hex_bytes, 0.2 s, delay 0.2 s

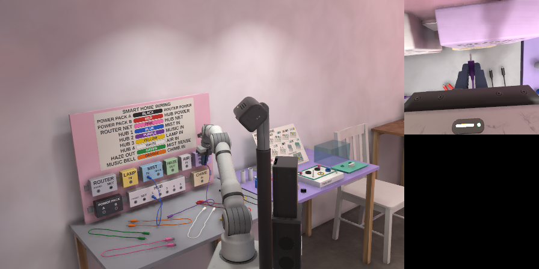R -33 737 2206, -18 95 24, 82 1 57, 11. Base. Camera 1691, -1 25 97, 100 6 0

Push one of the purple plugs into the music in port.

84180080F800800800FFD800800800
